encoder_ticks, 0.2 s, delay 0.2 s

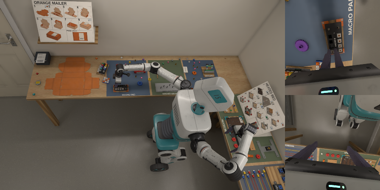R joints -11 136 44 121 -38 86 -128, 304 -217 1064, 0 0 -100, 0 100 0, 128. L joints 100 132 72 57 -78 -87 -7, -505 438 836, -14 0 -99, 0 -100 0, 14. Torso joints 276. Base. Camera -496 -582 2394, 13 50 -86, 99 -8 10
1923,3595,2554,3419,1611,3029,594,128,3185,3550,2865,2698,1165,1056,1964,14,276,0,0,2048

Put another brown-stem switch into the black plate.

1924,3595,2555,3419,1611,3029,594,128,3186,3552,2865,2696,1165,1057,1965,29,276,0,0,2048
